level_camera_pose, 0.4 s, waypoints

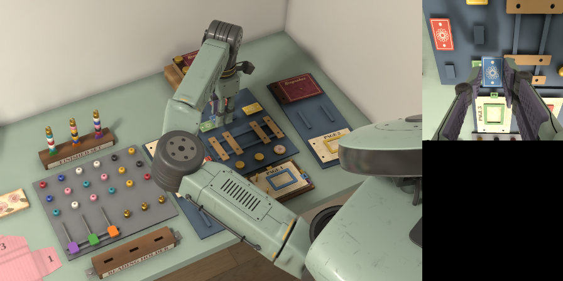R 44 1257 1230, -1 100 1, 48 1 -88, 29. Base. Camera 1328, 1 74 67, 100 -2 0
R511814558499600501548501412029 B500500500

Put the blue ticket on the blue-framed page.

R539815526500600500548500412025
